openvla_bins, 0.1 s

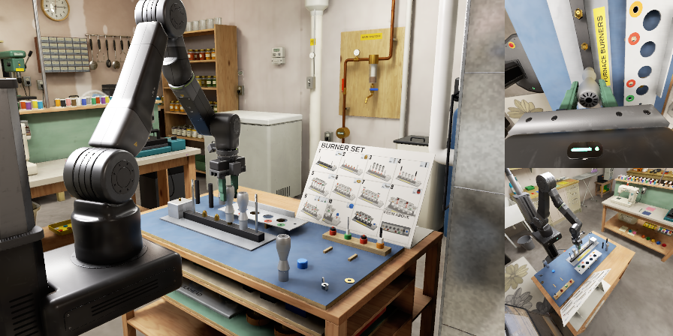R -75 88 1343, 2 97 22, 72 -17 67, 35. Base. Camera 524, -2 -97 -22

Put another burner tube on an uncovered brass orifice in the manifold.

128 128 129 128 128 128 70 128 128 128
